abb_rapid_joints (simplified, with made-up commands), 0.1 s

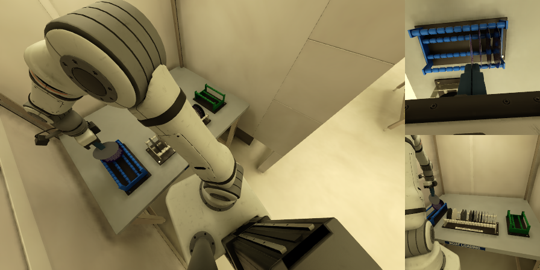R joints -46 22 103 0 55 -64, 416 367 190, 0 0 -100, 94 34 0, 0. Torso joints 484. Camera -14 117 682, 48 -25 -84, -46 -89 0
MoveAbsJ [-45.9,21.9,102.7,0.1,55.2,-63.9], v10, fine, tool0;
g_MoveTo 0.0;
Set_torso [484.4];

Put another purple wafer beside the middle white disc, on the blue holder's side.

MoveAbsJ [-45.0,18.3,100.5,0.1,60.9,-62.0], v300, fine, tool0;
